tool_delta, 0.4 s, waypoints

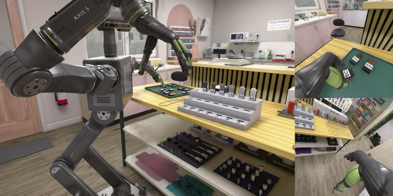R 41 68 489, 0 100 0, 99 0 -10, 96, tips 15 -12 123, 21 106 124, 4 106 125, -13 107 122, -28 104 102. L 147 378 1800, 55 83 -6, -9 -1 -100, 27, tips 15 -17 124, 15 -76 126, 6 -44 74, -10 -40 66, -22 -39 60. Base. Camera 421, -1 28 96, 100 2 0

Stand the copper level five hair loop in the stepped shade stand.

R500500500500500500500 L500501501500500500501t500500500i500500500m500500499r500500500l500500500
